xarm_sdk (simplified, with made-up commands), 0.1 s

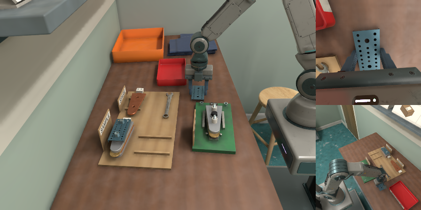R 468 -125 13, 1 0 -100, -100 9 -1, 52. Base. Camera 525 823 617, 11 -81 -58, -99 -8 -7
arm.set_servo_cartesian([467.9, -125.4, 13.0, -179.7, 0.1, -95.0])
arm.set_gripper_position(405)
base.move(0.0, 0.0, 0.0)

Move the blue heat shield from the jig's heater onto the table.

arm.set_servo_cartesian([467.9, -125.4, 9.9, -179.6, 0.0, -95.0])
arm.set_gripper_position(490)
base.move(0.1, 0.0, 0.0)
